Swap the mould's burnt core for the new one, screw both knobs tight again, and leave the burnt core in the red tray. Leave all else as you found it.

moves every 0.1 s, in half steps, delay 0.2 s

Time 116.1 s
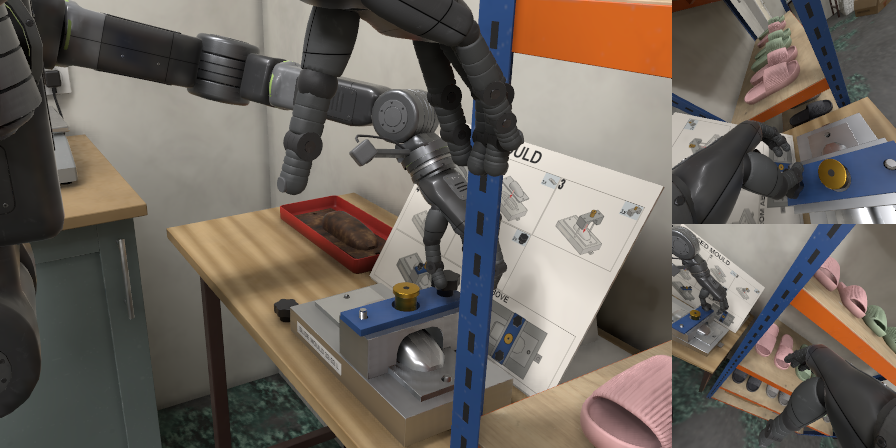C522 R509529348501600500592499539096t515488623i521606624m504606625r487607622l472604602e448518282 L540597445500600499430501572029t535468620i524424626m506424625r490460566l478461560e460540507

L522512492t474523503
L497512485t472521502e507494491
L467510484t475519500e496494515
L446512491t479517498
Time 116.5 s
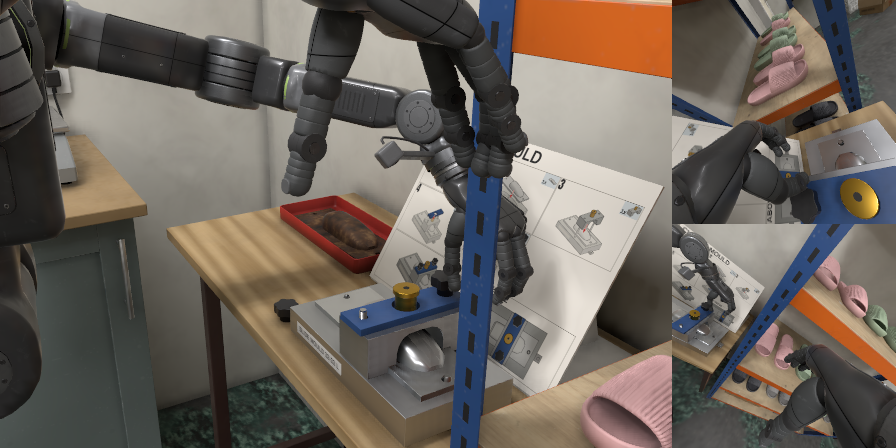C522 R509529349500600500592500539096t515488623i521606624m504606625r487607622l472604602e449518282 L546597441499600499429500571042t528481624i524424626m506424625r490460566l478461560e464540500

L435510515t485517498
L438508543
L472504567
L506500566t503496501
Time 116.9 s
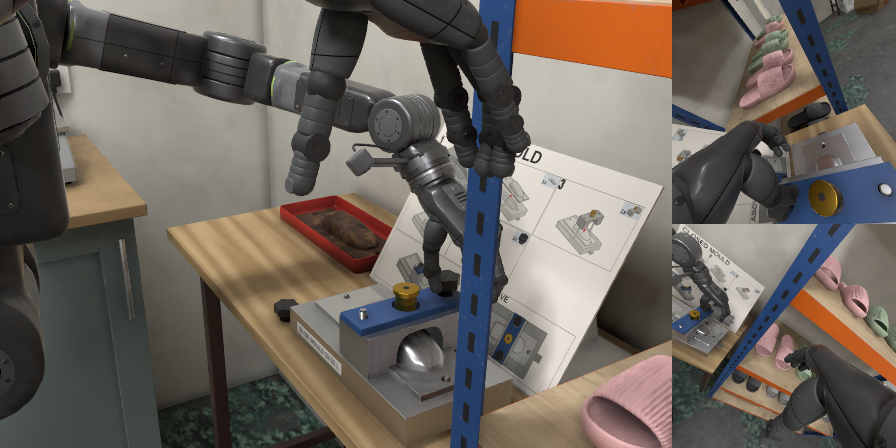C522 R509529349500600500592500540096t515488623i521606624m504606625r487607622l472604602e449518283 L536598440500600500430500571052t509491624i524424626m506424625r490460566l478461560e462539506

L519500540t510487502
Lt511486501
Lt508490500
hold
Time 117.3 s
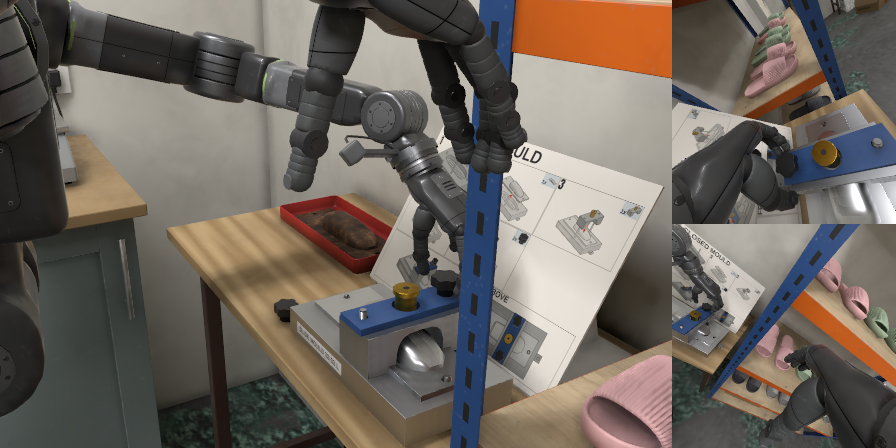C522 R509529349500600500592500540096t515488623i521606624m504606625r487607622l472604602e448518283 L537599451500600500430500571051t509490624i524424626m506424625r490460566l478461560e457539512

hold
L499498504
L500498503500496500500
L500498500500468500500e493514502
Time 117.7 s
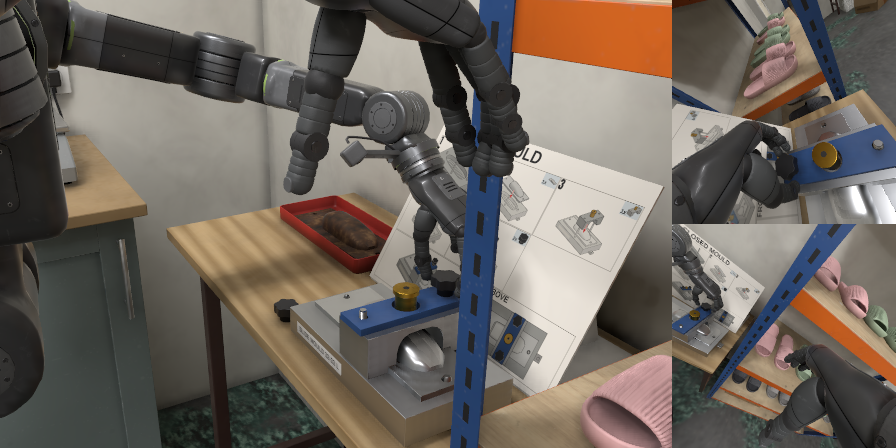C522 R509529349500600500592500539096t515488623i521606624m504606625r487607622l472604602e448518282 L537599450500600500430500571044t515483624i524424626m506424625r490460566l478461560e457539512

L498498499500438500500e484542498
L497500500500418500500e485550490
L498498503500412500500
L500498503501410498500
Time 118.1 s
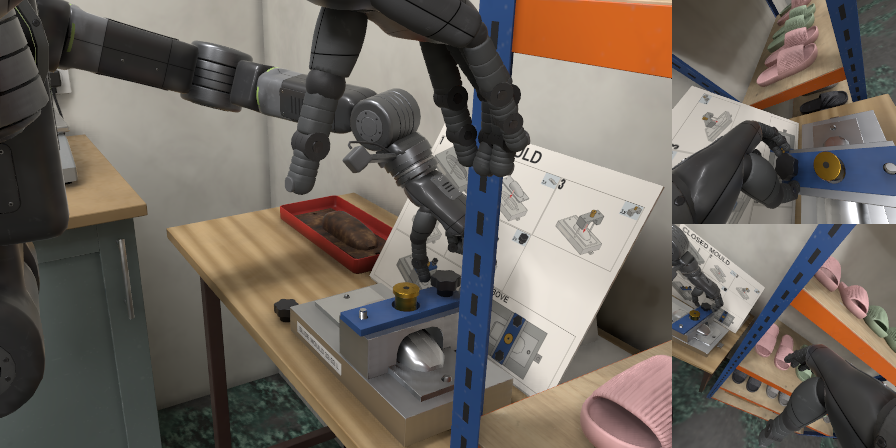C522 R510529349500600500592500540096t515488623i521606624m504606625r487607622l472604602e448518282 L537599450499600500412500548044t515483624i524424626m506424625r490460566l478461560e456543512

L502498501501410498500i500503500m500501500
L500498500503410500500t500496500i500506499m500505500
L499498502502412501500
L497498500500438500500t500496500i500505500m500505500
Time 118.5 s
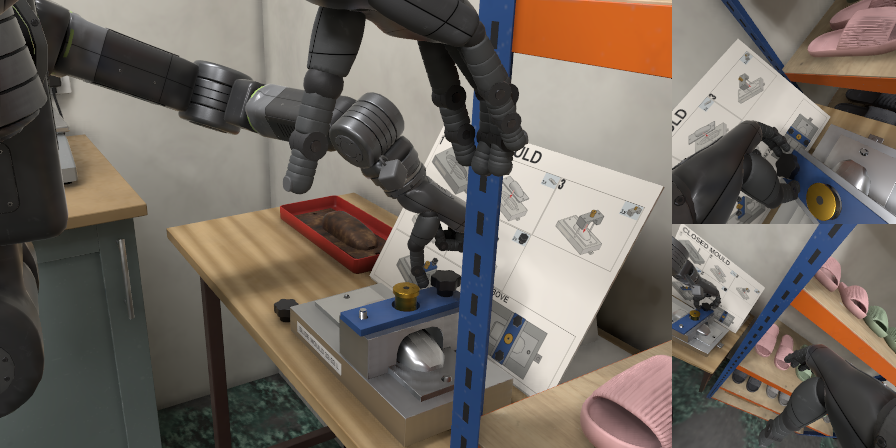C522 R509529349500600500592500539096t515488623i521606624m504606625r487607622l472604602e448518282 L537598450500600499401500487043t515483624i524425626m506425625r490460566l478461560e456550506

L497500500500472500500t500496500i500504500m500505500
L498500503503494500500m500505500
L498500503502502501500t500501500i499500500m500501500e506492499
L499500502502532501500t501486497i499507498m500506497r500500499l501499499e496486525
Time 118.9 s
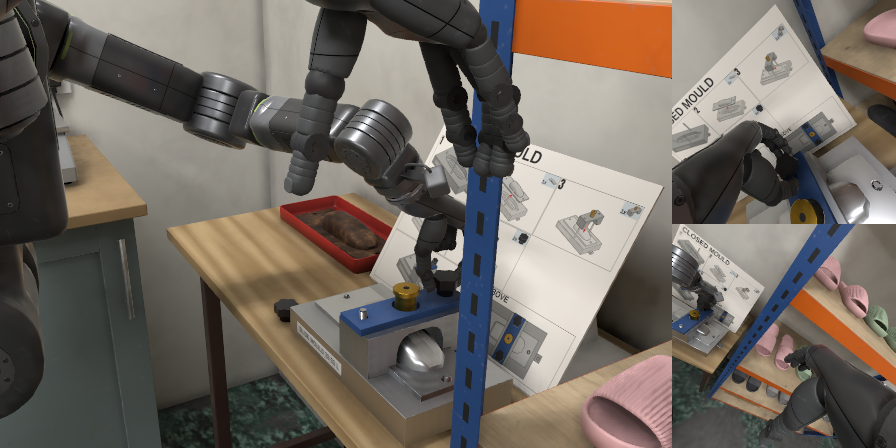C522 R509529349500600500592500539096t515488623i521606624m504606625r487607622l472604602e449518282 L537598450500600499412500453034t515479624i524431625m506430625r490460566l478461560e459553497

L499500502500570500500t503468489i498516495m499515493r500500497l501499497
L498500503499596502500t505453478i497524491m499522489
L498498503499602502500r500500497
L499498502498596499500t504455479i497525491m499522491r500500497l500500498e486474540
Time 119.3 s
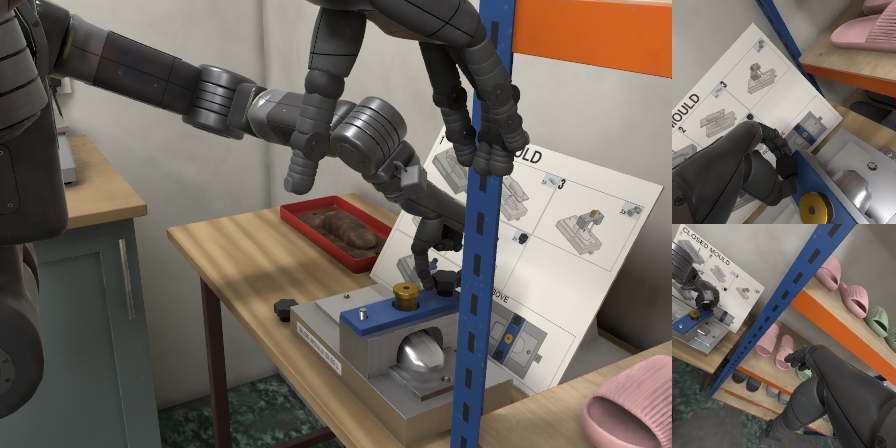C522 R509529349500600500592500540096t515488623i521606624m504606625r487607622l472604602e449518282 L537599450500600501403500474031t516477624i524432625m506432624r490460565l479461559e458551502

L499498502498590499500l500500498e498462529
L499498502498584499500r500500497l501499498
L500498503497582500500m500522490r500500497l501499498
L500498503497582500500
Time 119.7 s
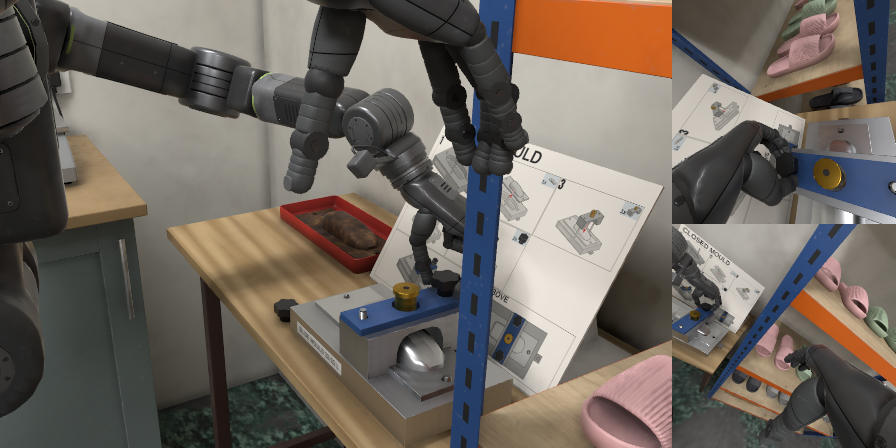C522 R509529349500600500592500540096t515488623i521606624m504606625r487607622l472604602e448518282 L537599450499600501412499548029t516476624i524431625m505432625r490460561l479460555e455545511

L500498503500584500500r500499498l500500498
L499498502500586500500
L499498502497584500500r499499498l500500498e543488432
L499498502497580500500
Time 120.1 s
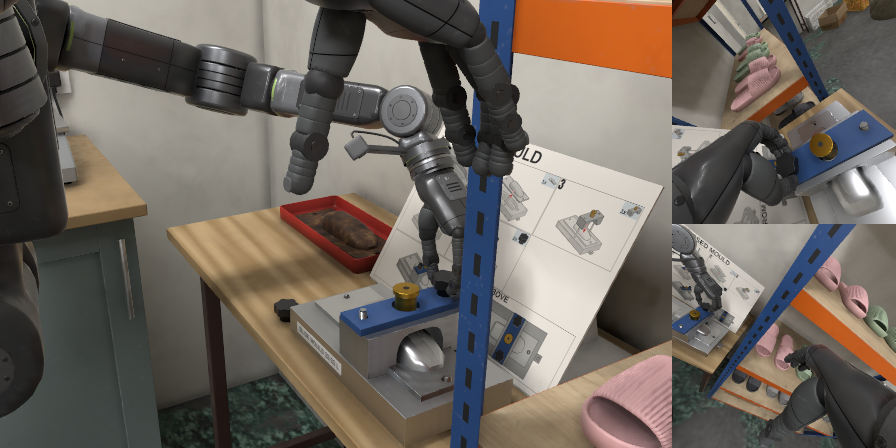C522 R509529349500600500592500539096t515488623i521606624m504606625r487607622l472604602e448518282 L537599450500600501454499589029t516476624i524432625m506432625r491460558l479459553e458544508

L499498502500574500500t502458481i497523492m499520491r499499499l500499499
L499498502500550500500t502455478i497526490m499522490e534470428
Lt501456478r500498499l500499499
Li496525491
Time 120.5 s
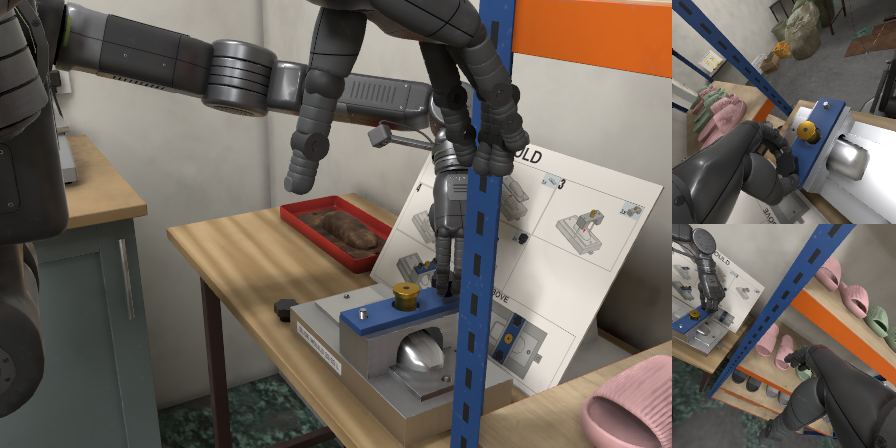C522 R510529349500600500592500539096t515488623i521606624m504606625r487607622l472604602e449518282 L537599450499600500506500600029t518476624i524431625m506433624r490459557l479459551e467541492

hold
L499498502
Lt500464485i496520493m500518492
L499496502t500485496i499508498m501507497
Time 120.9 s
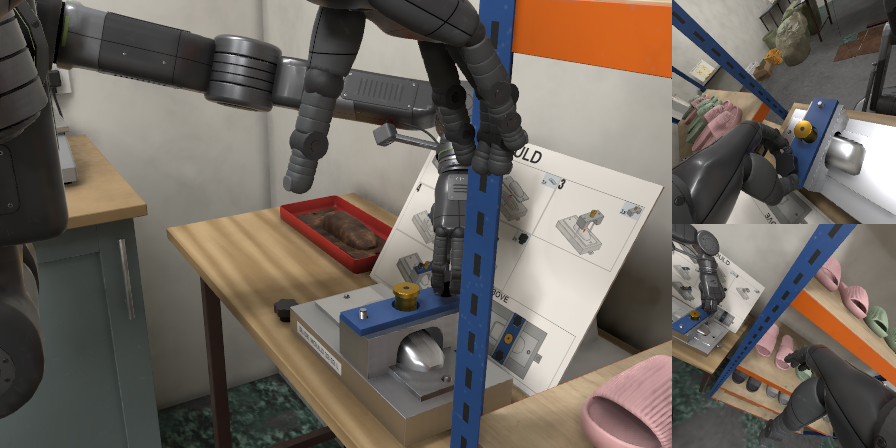C522 R509529349500600500592500540096t515488623i521606624m504606625r487607622l472604602e449518282 L537599450499600500510500600028t517475624i525432625m505432625r490457556l478458551e469538489

Lt500501500i501500500m501500500
Lt500501500i500499500m500499500
L499496502t500501500i500498500m500499500
Lt500501500i500498500m500498500
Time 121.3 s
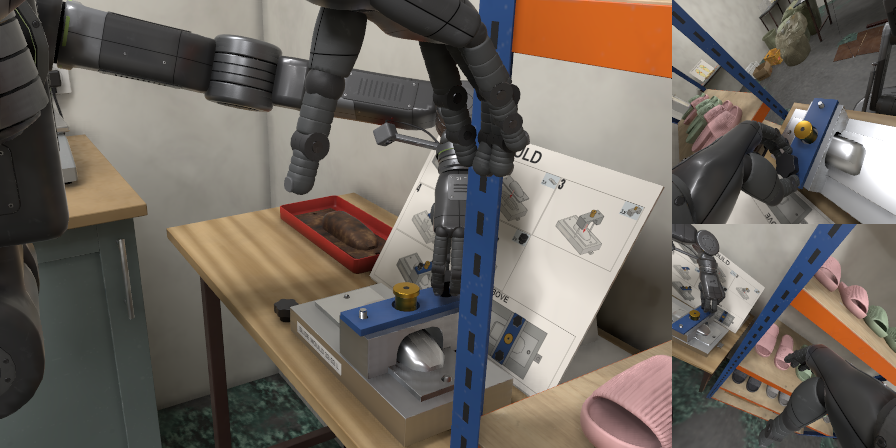C522 R510529349500600500592500539096t515488623i521606624m504606625r487607622l472604602e449518282 L537599450499600500510500600031t518477624i526431625m505431625r490457556l478458551e469538489

Lt500505500i500495500m500495500r500501501l500500501
Lt498507500i499492500m501491500r500502504l500501503
L499498502500498500500t498505500i498494500m501494500r500501504l501503504
L499500502500472500500t498502500i498498500m501498500r500501507l500501504
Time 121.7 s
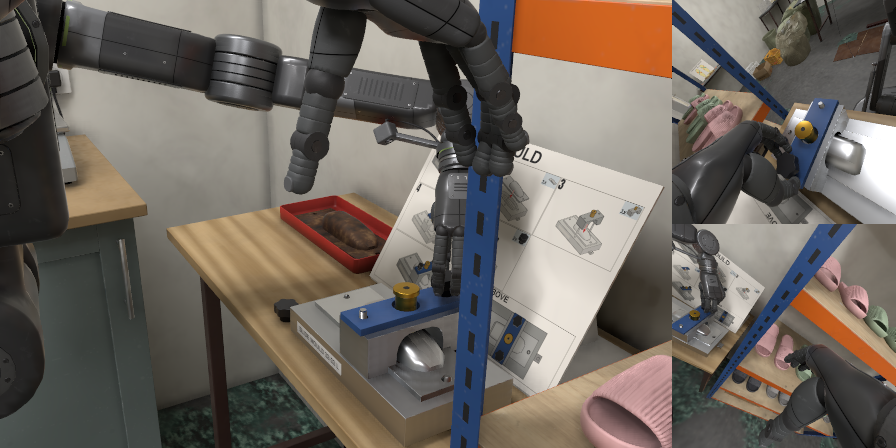C522 R509529349500600500592500539096t515488623i521606624m504606625r487607622l472604602e449518282 L537598450499600500510500600038t517480624i526427625m505427625r490458556l478458551e469538489

L499502502500442500500t499499500i499501500l500501502
L495502503500424500500r500500504l500500502
L494498501498418499500r500500502
L496498499500418497500r500500502l501500502
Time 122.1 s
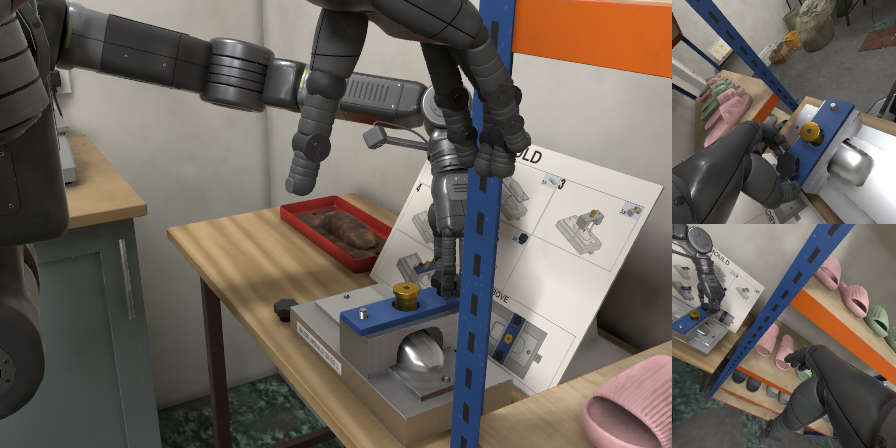C522 R510529349500600500592500539096t515488623i521606624m504606625r487607622l472604602e449518282 L537599450499600501490499599046t516484624i524423625m506423625r490459563l478460555e466540497

L498498499498420499500
L498498499498422499500t500496500i500505500m500505500l501500503e479500530
L498498499499422502500e480530510
L498498499498432499500t500496500i500505500
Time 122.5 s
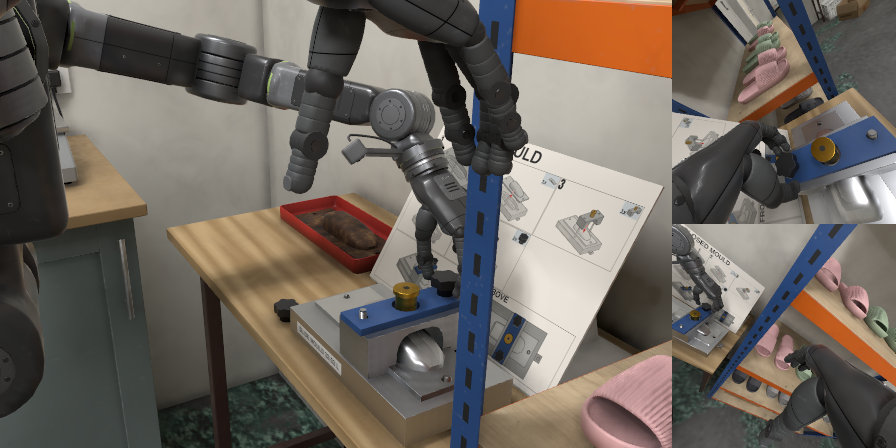C522 R509529349500600500592500540096t515488623i521606624m504606625r487607622l472604602e449518282 L537599451500600501432499573044t515483624i524424625m506424625r490459566l479460557e458540511

L500498503498458499500t499497500i500505500m500505500
Lt499497500i500505500m500505500
Lt500501500i500505500
L499500502502512501500t500495499i499502499m500502499
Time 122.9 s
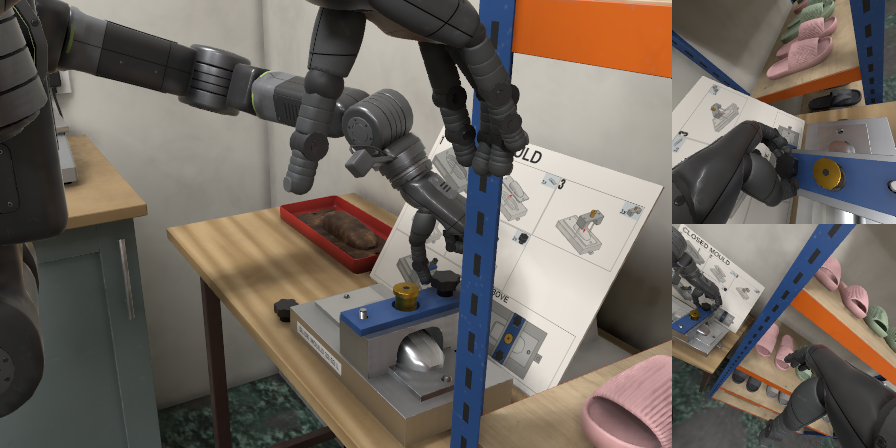C522 R509529349500600500592500539096t515488623i521606624m504606625r487607622l472604602e448518282 L537598450500600500409500542034t515479624i524430625m506430625r490459566l479461559e455544512

L498500503502542501500t502476494i498511497m500510496r500500498l500500498
L498500503500568500500t504459484i497519493m499518492r500500497
L499498502498580499500t504454479i497524491m499522490l500500497
L497498500498576499500t502456479i497525491r500500497
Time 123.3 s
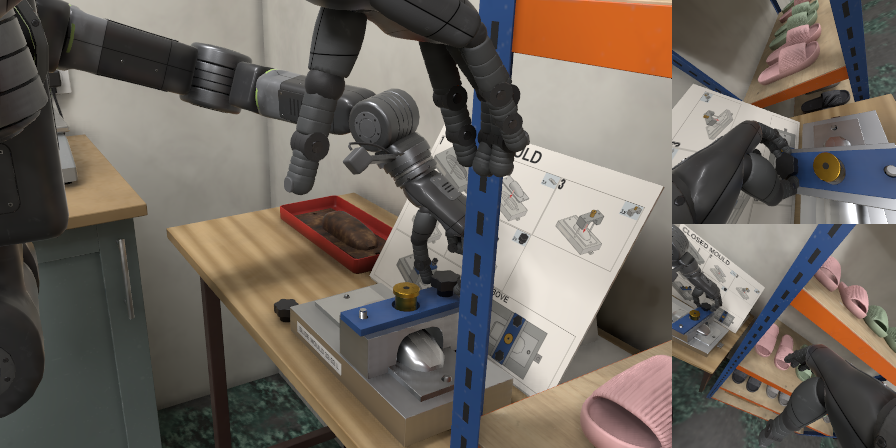C522 R509529349500600500592500539096t515488623i521606624m504606625r487607622l472604602e448518282 L537599450499600501419499559031t517477624i524431625m506432625r490459565l479460559e455544512

L498496499498548499500t499456479i497527490m501522490r500500497l501500498
Ll501499498
L497496498500504500500t496456478r500500497l501499498
hold
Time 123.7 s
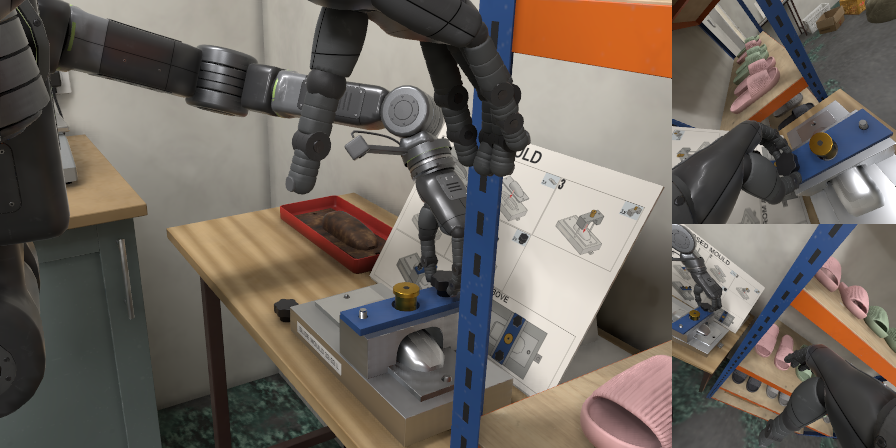C522 R510529349500600500592500540096t515488623i521606624m504606625r487607622l472604602e448518282 L537599451500600500449500586027t522475624i524431625m505434624r490459561l479460556e458544508

Lt498467487i497518494m499515494l500500499
Lt498490498i499505499m500505499r500500501l500500501
L496494499t500501500i500499500m500499500
Lt500501500i500499500m501499500
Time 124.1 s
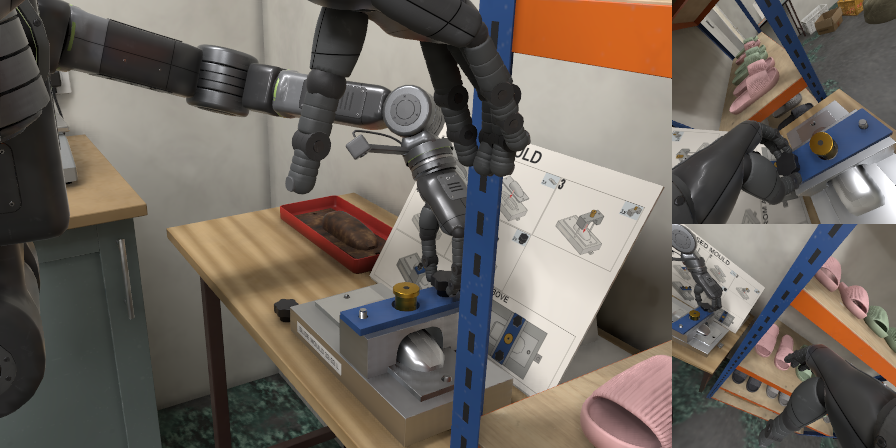C522 R510529349500600500592500539096t515488623i521606624m504606625r487607622l472604602e448518282 L537599451500600500450500586028t522475624i525432625m505433625r490460559l479460554e458544507

L496496499t500501500i500498500m501498500
Lt500501500i500497500m500498500
L496492502t499505499i500494500m500494499r500500501l500501501
L498472503t496506500m500492500r500500502l500501502
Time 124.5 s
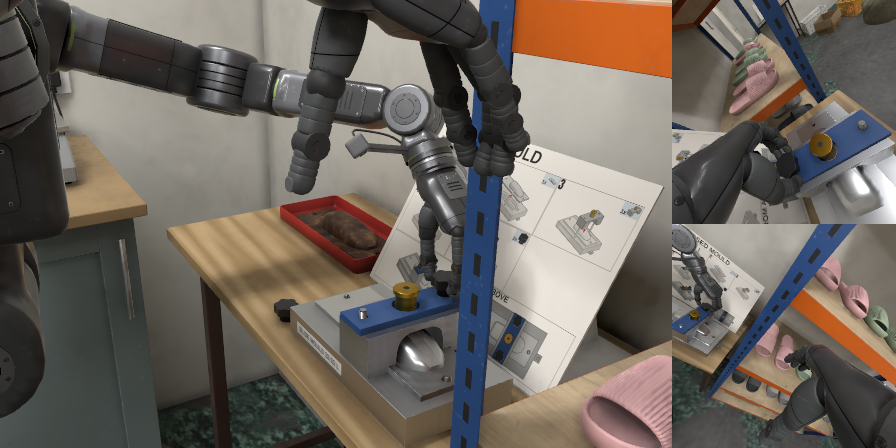C522 R510529349500600500592500539096t515488623i521606624m504606625r487607622l472604602e448518282 L537598450500600500450500587034t522479624i525430625m506431625r490459561l479460555e458544507

L491452508500494500500t495504500i499498500m500494500r500500504l500501503e498470522
L466454524502472501500t495501500i499499500
L435472540502448501500i499499500l500500502
L415494550500434500500t498499500m500501500r500500502l500500502
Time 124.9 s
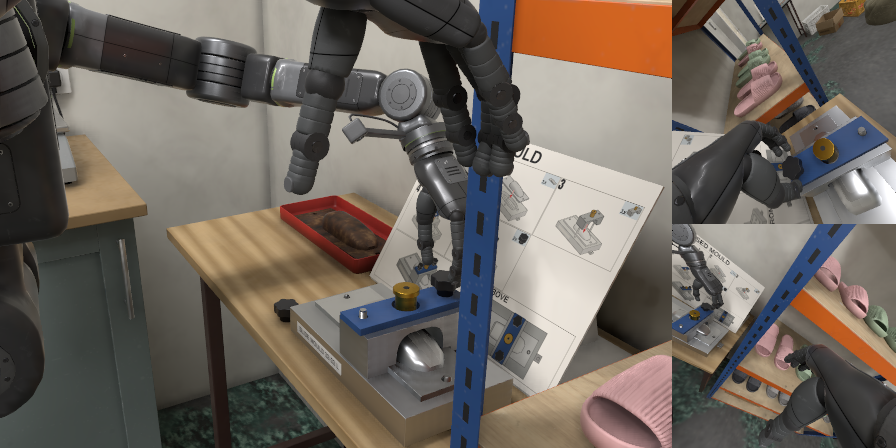C522 R510529349500600500592500539096t515488623i521606624m504606625r487607622l472604602e448518282 L535592451500600500447500585045t518484624i524425625m506423625r490460564l479461557e458541510

L406508551498428499500
L405524550499424502500
L408534549499424502500
L410538549500426500500
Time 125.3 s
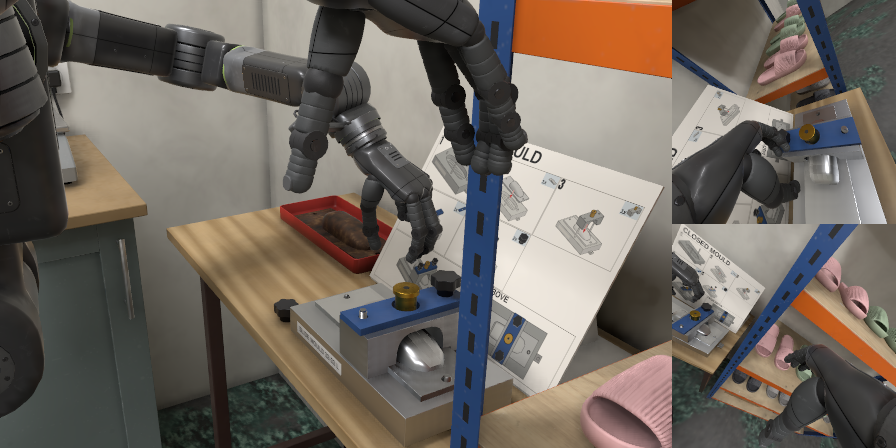C522 R509529349500600500592500540096t515488623i521606624m504606625r487607622l472604602e448518282 L518592461500600500414500551044t515483624i524424625m506424625r490460566l478461560e444538527

L408542552500424500500
L409544553500426500500
L412550553500426500500
L419554548502430501500
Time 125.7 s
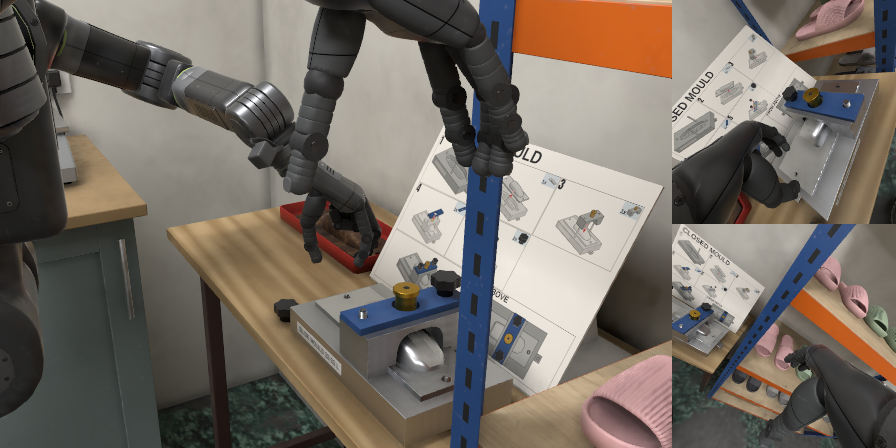C522 R509529349500600500592500540096t515488623i521606624m504606625r487607622l472604602e448518282 L499600471500600500400500500044t515483624i524424625m506424625r490460566l479461560e428546534

L431556542500438503500
L455556528500462503500e473528492
L478550515500484503500
L493530505
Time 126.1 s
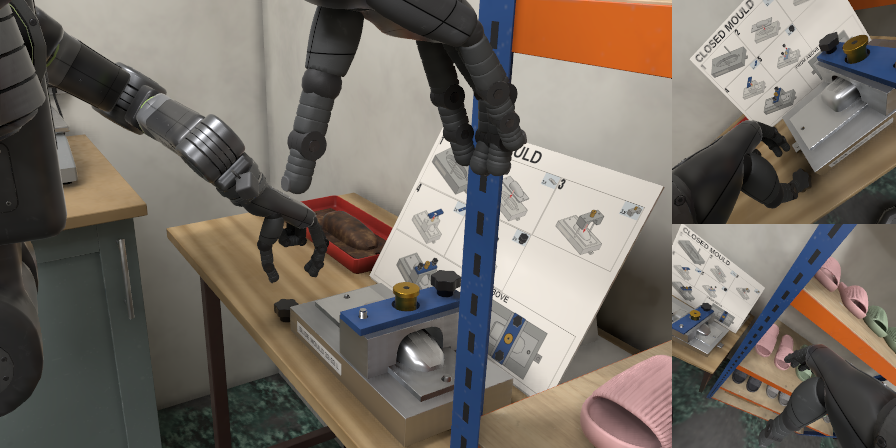C522 R509529349500600500592500539096t515488623i521606624m504606625r487607622l472604602e448518282 L485609479501600500409501460044t515483624i524424625m506424625r490460566l479461560e415556534

hold
hold
L500500503
L500504503
L500520503500506500500
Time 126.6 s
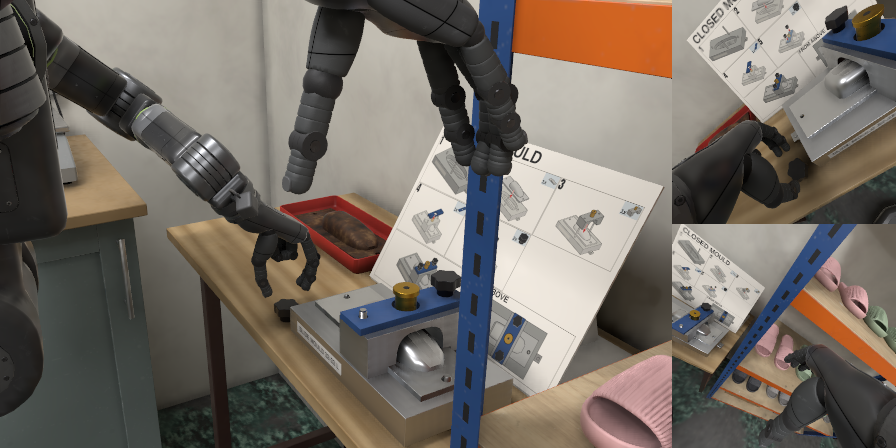C522 R509529349500600500592500540096t515488623i521606624m504606625r487607622l472604602e448518282 L482616481500600500412500453044t515483624i524424625m506424625r490460566l479461560e413558534

L499536502500510500500t500497500i500503500m500503500
L498544503t500495500i500505500m500504500
L499540502m500504500
L502524501t500496500i500505500m500504500
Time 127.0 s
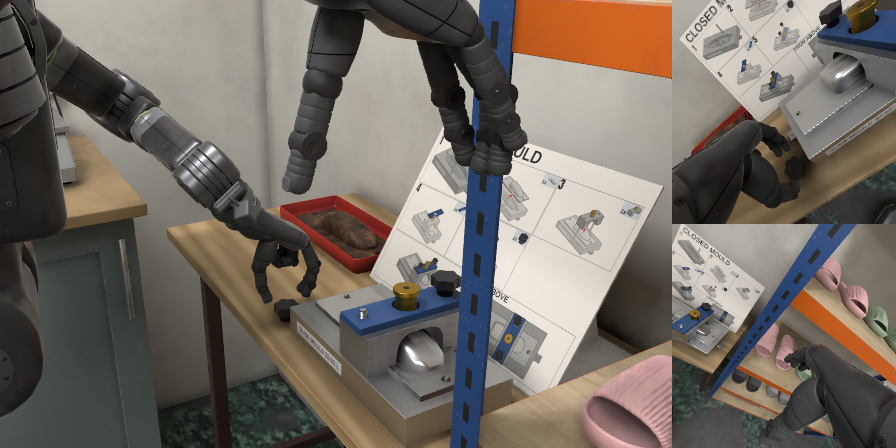C522 R509529349500600500592500540096t515488623i521606624m504606625r487607622l472604602e448518282 L482618481500600500410500456044t515483624i524424625m506424625r490460566l479461560e412559534

Lt500497500i500505500m500504500
Lt499500500i500505500m500504500
Li500501500m501500500
Lt502479495i499509498m500508497r500500498l500500498
